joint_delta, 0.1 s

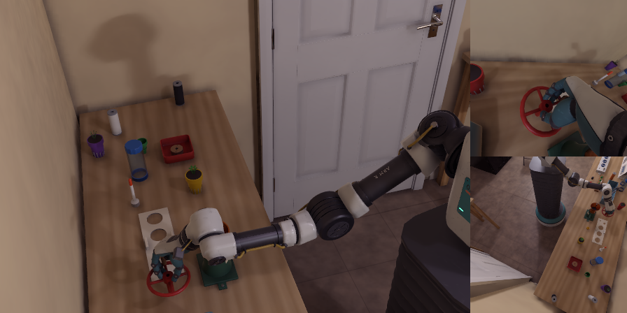R joints 51 8 46 -15 -62 53, 691 -371 930, 17 13 -98, 63 -78 0, 22, tips 15 28 124, 24 65 125, 6 66 125, -9 40 59, -21 40 54. Torso joints 391. Base. Camera 850 554 2097, -29 -71 -64, -91 41 -5

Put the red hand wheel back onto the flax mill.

R504504579511418479485t501515496i499493498m500493497r500501498l500501498 B500500500
